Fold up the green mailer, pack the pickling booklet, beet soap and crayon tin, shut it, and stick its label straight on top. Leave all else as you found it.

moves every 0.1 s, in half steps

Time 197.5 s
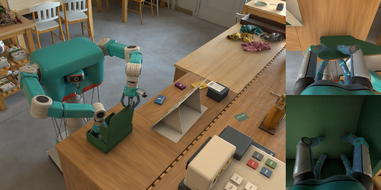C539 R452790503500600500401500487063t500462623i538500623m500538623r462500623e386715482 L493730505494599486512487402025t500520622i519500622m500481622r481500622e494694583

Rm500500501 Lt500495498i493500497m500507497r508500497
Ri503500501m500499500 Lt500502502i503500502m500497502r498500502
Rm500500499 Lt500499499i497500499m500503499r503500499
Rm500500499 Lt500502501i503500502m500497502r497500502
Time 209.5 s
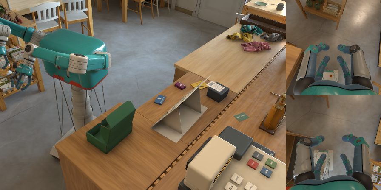C539 R293717573476587456467535588063t500462623i538500623m500538623r462500623e259679650 L339721528465573441419445480034t500524623i523500623m500476623r477500623e425680530

hold
L502498497
hold
hold
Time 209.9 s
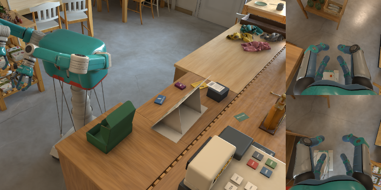C539 R294717570477587456465535587063t500462623i538500623m500538623r462500623e258679648 L341721526467573441420445478034t500524623i523500623m500476623r477500623e426680530

hold
R500498500 L499498502
hold
hold
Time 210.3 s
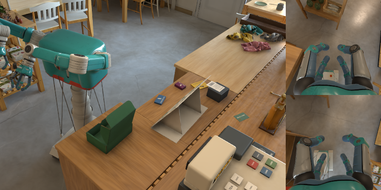C539 R293717570477587456465535587063t500462623i538500623m500538623r462500623e259679649 L340721526466573441419445478034t500524623i523500623m500476623r477500623e426680530

hold
B498500503
B490500512
B475500524
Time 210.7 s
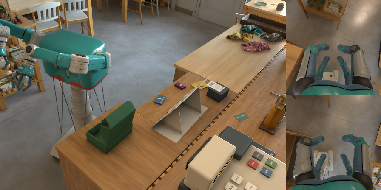C539 R296718567479587456462535586063t500462623i538500623m500538623r462500623e258679648 L345722525469574440420446474034t500524623i523500623m500476623r476500623e427680531

L508492506 B460500538
R510490513 B450503537
B443502559
L501502496 B438502574
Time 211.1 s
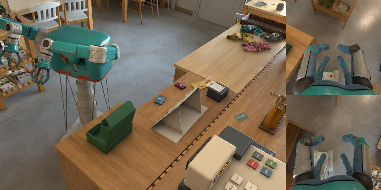C539 R313717578484587453452535580063t500462623i538500623m500538623r462500623e265679649 L367721542476573436424445466034t500524623i523500623m500476623r476500623e447680555

R502498497 L504500495 B437502582
B439503584
L500496503 B444505583
B450505584
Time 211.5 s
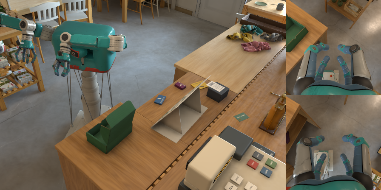C539 R333717590492587451439535571063t500462623i538500623m500538623r462500623e274679652 L392721563487573433431445454034t500524623i523500623m500476623r476500623e469680589

B460506575
L497498500 B473507561
L495500496 B487508546
hold
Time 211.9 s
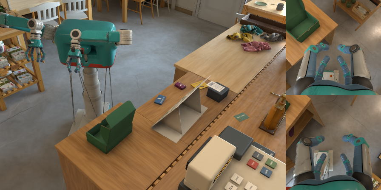C539 R345717591498587450432535564063t500462623i538500623m500538623r462500623e280679648 L407721572494573432436445446034t500524623i523500623m500476623r476500623e481680609

R501500496 L499500494
R492498504
L495494509
hold
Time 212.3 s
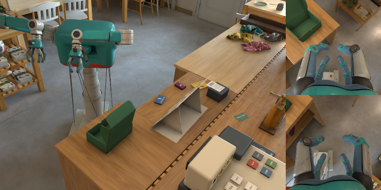C539 R346717591499587450431535563063t500462623i538500623m500538623r462500623e281679645 L408721572495573432437445445034t500524623i523500623m500476623r476500623e483680611

hold
R500498500
L499496504
hold
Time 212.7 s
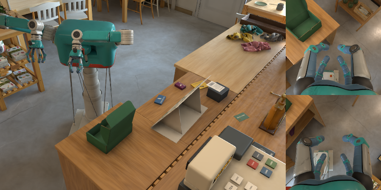C539 R346717590499587450431535563063t500462623i538500623m500538623r462500623e281679645 L408721571495573432437445445034t500524623i523500623m500476623r476500623e483680611

B500500500
L500498500 B505500505
B516500516
B528501526
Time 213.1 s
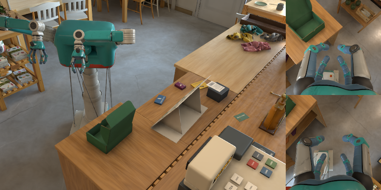C539 R352716584501587450428535559063t500462623i538500623m500538623r462500623e283679638 L414720568499573431440445442034t500524623i523500623m500476623r476500623e486680612

B539500532
R498500496 L500500497 B548501542
B556502552
R505498496 B562504558
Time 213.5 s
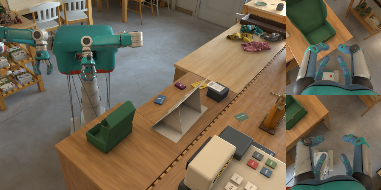C539 R371717554509587451419535547063t500462623i538500623m500538623r462500623e293679600 L435721548510573432450445433034t500524623i523500623m500476623r476500623e498681604

L505500496 B564505562
B565507560
B562508549
B558510540
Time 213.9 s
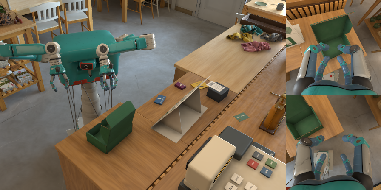C539 R404717521520587455410535528063t500462623i538500623m500538623r462500623e318679549 L468721531525573436466445424034t500524623i523500623m500476623r476500623e516681600

R500498503 B549511531
L498496503 B539512520
R497496508 B528513507
R492494507 L492494507 B515514493
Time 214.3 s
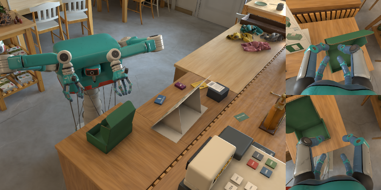C539 R423717506525587457408535517063t500462623i538500623m500538623r462500623e337679520 L486721522532573440475445420034t500524623i523500623m500476623r476500623e528681597

hold
hold
hold
hold
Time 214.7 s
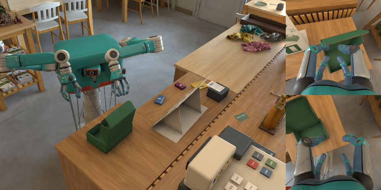C539 R419717506523587456409535520063t500462623i538500623m500538623r462500623e335679521 L482721520530573439473445421034t500524623i523500623m500476623r476500623e527680592

hold
L499496502
hold
hold
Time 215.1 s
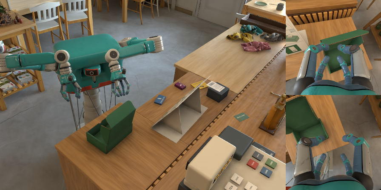C539 R419717506523587456409535521063t500462623i538500623m500538623r462500623e335679521 L482721520530573439472445421034t500524623i523500623m500476623r476500623e527680592

hold
hold
Lt500503501i504500501m500497501r496500501 B500500500
Lt500514504i515500503m500486504r485500503
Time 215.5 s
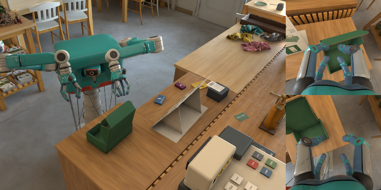C539 R419717505523587456409535521063t500462623i538500623m500538623r462500623e335679521 L482721519530573438472445421037t500525624i525500624m500475624r475500624e528681591

Lt500531504i549500499m500468504r451500499
Lt500539501i558500492m500458500r442500492
R498494506 Lt500535496i551500487m500463496r449500487
L502498501i530500487r470500487
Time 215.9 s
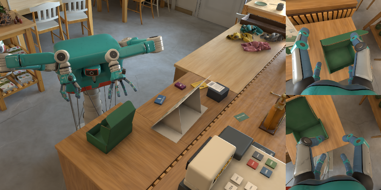C539 R419717506523587456409535521063t500462623i538500623m500538623r462500623e335679521 L482721520530573438472445421119t500566625i582500618m500434625r418500618e528680591

Lt500510497i515500491r485500491
Li510500493r490500493
Li507500494r493500494
R501512498 L512500514502498501500t500490500m500508500
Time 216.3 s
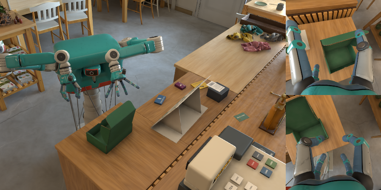C539 R419717506523587456409535521063t500462623i538500623m500538623r462500623e335679522 L482721520530573439472445421126t500572624i595500610m500428623r405500610e528681592

R506538492 L537506534505494504500t500488500m500512500
R502556497500502500500 L566510556507490508500t500489499
R491558511 L591516575510488510500t500499500m500504501r500500501
R485544516498502499500 L604518585510488510500t500503500m500501500r499500500
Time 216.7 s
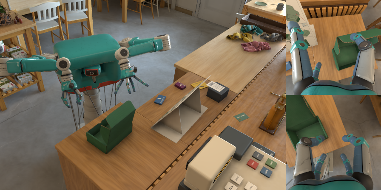C539 R419729506523587456409535522063t500462623i538500623m500538623r462500623e335683519 L498724533529578445482448416109t500562624i593500612m500439624r403500608e539682602

R490520510 L608520586511486511500t500501500m500501500
L613522580513486513500t500498499e571516611
R499498502 L618520573514486511500t500497500m500503500
L618520573513486510500t500490501i502500499m500514501r503500503
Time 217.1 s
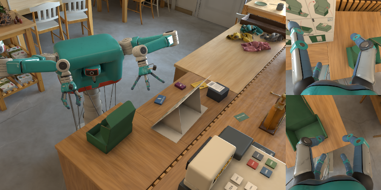C539 R418730506523586455409536522063t500462623i538500623m500538623r462500623e334684519 L522729550527585455495455411106t500561623i593500612m500441624r404500608e555686625

L616520575511486511500t500497500i504500497m500503500r501500500
L610520580511486511500t500492500i502500498m500510500r503500502
L603518590511486511500t500504499i503500498m500493499r499500499
L595518599513486510500i502500498m500493499r498500498
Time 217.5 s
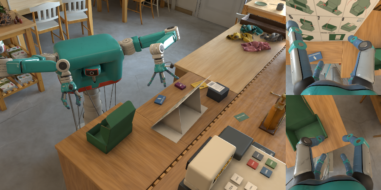C539 R418730506523587455409536522063t500462623i538500623m500538623r462500623e334684519 L545734569524591465508462408096t500556624i594500610m500447624r407500612e560691652

L589518604511486509500r498500498
L588520606511486511500r497500497
L593520605511486511500r498500498
L597520600511488511500r496500496
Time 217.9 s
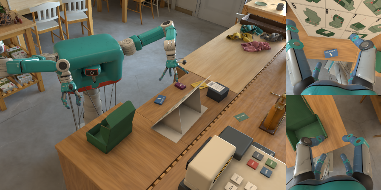C539 R418730507523586455409536522063t500462623i538500623m500538623r462500623e334684519 L565739592519595474520471406105t500559623i596500608m500441623r408500612e555692676

L602520594511486511500
L604520591511486511500
L606520592513486510500
L604524591513486510500e493506515
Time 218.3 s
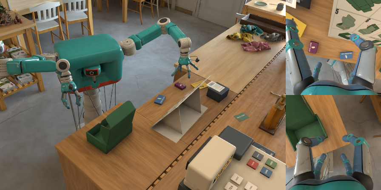C539 R418730507523586455409536522063t500462623i538500623m500538623r462500623e334684519 L587744612513598484531481407105t500559623i597500608m500441623r408500612e550692686

L601534588511486511500e502510504
L599544584510488510500
L594556581511488509500
L593562579511488509500
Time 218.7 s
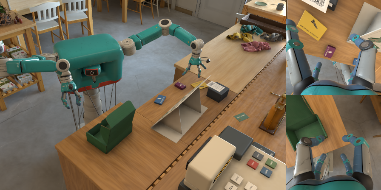C539 R418730507523586455409536522063t500462623i538500623m500538623r462500623e334684519 L607755630506600493541491409105t500559623i597500608m500441623r408500612e551694685

L594566578511488509500
L586560572509488507500
L570548559508490506500
L545530540505494504500
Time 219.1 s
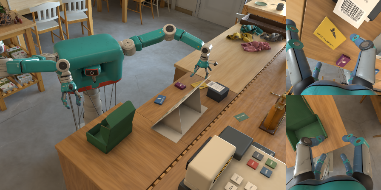C539 R418730507523586455409536522063t500462623i538500623m500538623r462500623e334684519 L624767645500600500548500412105t500559623i597500608m500441623r408500612e558699675

L519512517
hold
hold
hold
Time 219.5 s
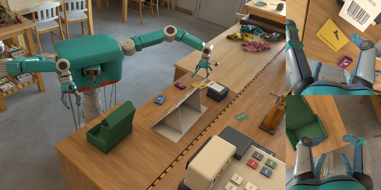C539 R418730507523586455409536522063t500462623i538500623m500538623r462500623e334684519 L625768646500600500549500413105t500559623i597500608m500441623r408500612e559700673

hold
hold
L500496503
hold
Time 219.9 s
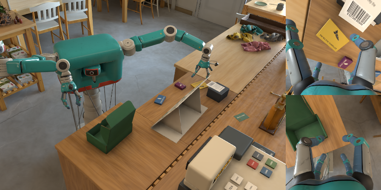C539 R418730507523586455409536522063t500462623i538500623m500538623r462500623e334684519 L625768646500600500549500413105t500559623i597500608m500441623r408500612e559700673

L499496502
hold
hold
L499522507t500498500m500501500
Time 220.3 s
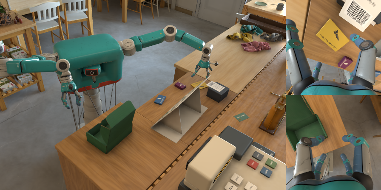C539 R418730507523586455409536522063t500462623i538500623m500538623r462500623e334684519 L625768646500600500549500413105t500559623i597500608m500441623r408500612e559700673

L499548512t500499500r497500497
L498564509500502500500
L500566503
L505562496
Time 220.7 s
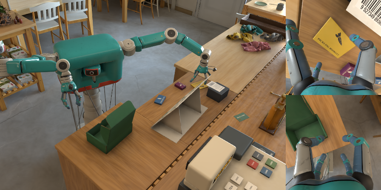C539 R418730507523586455409536522063t500462623i538500623m500538623r462500623e334684519 L625782648500600500548500412104t500558623i597500608m500441623r408500613e560704671

L509554492
L509546492
L505538496
L501522498
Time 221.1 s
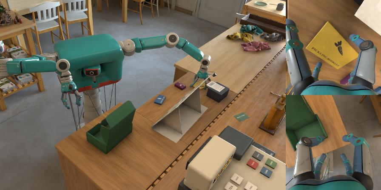C539 R418730507523586455409535522063t500462623i538500623m500538623r462500623e334684519 L627792646500600500548500412104t500558623i597500608m500441623r408500613e562710666

L500506500
hold
hold
hold
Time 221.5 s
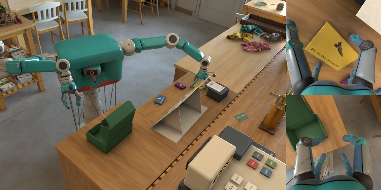C539 R418730507523586455409536522063t500462623i538500623m500538623r462500623e334684519 L627792646500600500548500412104t500558623i597500608m500441623r408500613e563711666

hold
hold
L499500502
Lt500496500m500504500r495500496
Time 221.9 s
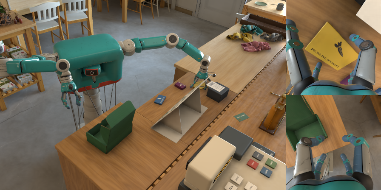C539 R418730507523586455409536522063t500462623i538500623m500538623r462500623e334684519 L627792646500600500548500412104t500558623i597500608m500442623r408500613e563711666

Lt500489500m500512500
Lt500489500m500512500
Lt500491500m500513500
Lt500505500m500502500
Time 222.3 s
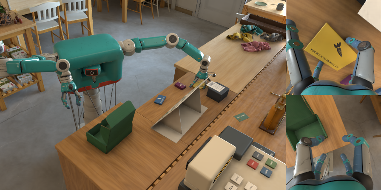C539 R418730507523586455409536522063t500462623i538500623m500538623r462500623e334684519 L627792646500600500548500412084t500548623i597500608m500450623r404500609e563711666

Lt500502500i497500502m500507500r501500501
Lt500499500i495500504m500509500r504500504
Lt500493500i495500504m500512500r507500505
Lt500493500i495500504m500512500r506500505
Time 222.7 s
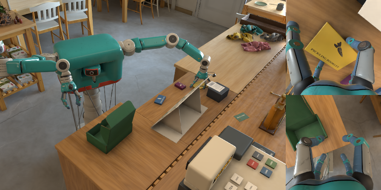C539 R418730507523586455409536522063t500462623i538500623m500538623r462500623e334684519 L626792646500600500548500412082t500549623i592500612m500453623r409500613e563711666

L500498500500500500500t500493500i495500504m500511500r505500504
Li495500504r506500504
Li494500504m500511499r504500503
Li494500504
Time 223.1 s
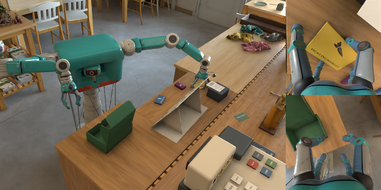C539 R418730507523586455409536522063t500462623i538500623m500538623r462500623e334684519 L627792646500600501548501412081t500548623i586500616m500454623r414500617e563711666

Li494500504r503500502
R501490498 Li494500503r501500501
R506466492 Li495500503
R510442490
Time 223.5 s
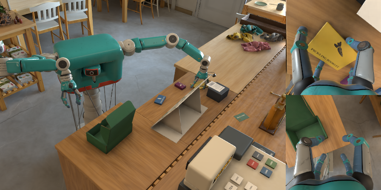C539 R419726505523586455409536522063t500462623i538500623m500538623r462500623e334683519 L627792646500600501548501412081t500548623i580500620m500454623r415500617e563711666

R504432501 Li497500501
R494442511
R493466509
hold
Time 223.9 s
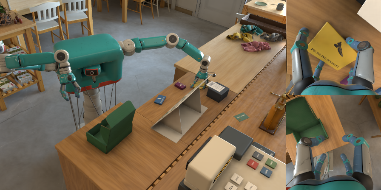C539 R418717507523586455409536522063t500462623i538500623m500538623r462500623e334679521 L627792646500600500548501412081t500548623i577500621m500454623r415500617e563711666

R499498502
hold
hold
hold
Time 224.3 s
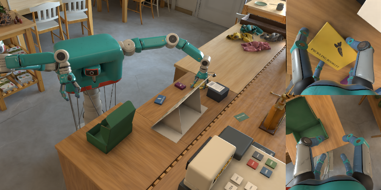C539 R418717507523586455409536522063t500462623i538500623m500538623r462500623e334679521 L627792646500600500548501412081t500548623i577500621m500454623r415500617e563711666

hold
R499496502
hold
hold
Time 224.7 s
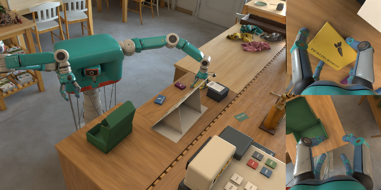C539 R418716507523586455409535522063t500462623i538500623m500538623r462500623e334679521 L627792646500600500548501412081t500548623i577500621m500454623r415500617e563711666

hold
L499488502
L499476502
L499448502
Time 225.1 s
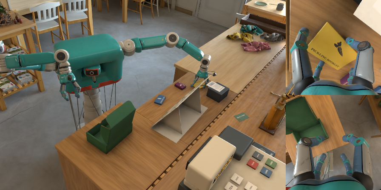C539 R418716507523586455409535522063t500462623i538500623m500538623r462500623e334679521 L626789647500600501548501412081t500548623i577500621m500454623r415500617e562710667

L492422497500502500500
L474408485500510500500
L450404469500522500500
L427412451500534500500
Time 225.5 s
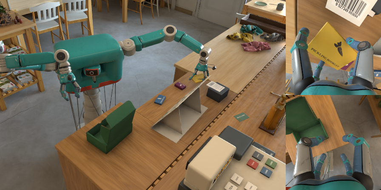C539 R418716507523586455409535522063t500462623i538500623m500538623r462500623e334679521 L619770641500600500538500407081t500548623i577500621m500454623r415500617e558700674

L409420437500540500500
L398428429500544500500
L394434428499546502500
L392440427500548503500
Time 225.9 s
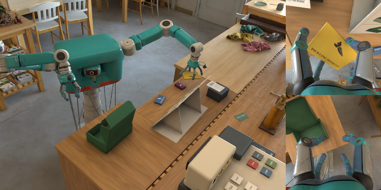C539 R418716507523586455409535522063t500462623i538500623m500538623r462500623e334679521 L598756626500600500506500400080t500548623i577500621m500454623r415500617e553694682

L391444426500548503500
L389452424499550502500
L389458422500550500500
L386460419500550500500
